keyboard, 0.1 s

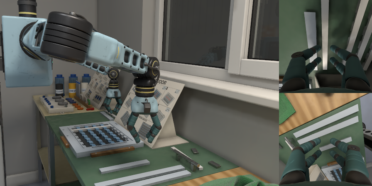R 20 286 801, 0 100 0, -100 0 -9, 22, tips 19 -19 131, 19 19 131, -19 19 131, -19 -19 131. L -146 386 1524, 0 100 0, 88 0 47, 21, tips 19 19 131, 19 -19 131, -19 -19 131, -19 20 131. Base. Camera 421, 0 18 98, 100 -3 0

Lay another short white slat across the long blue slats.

L> f5 w1
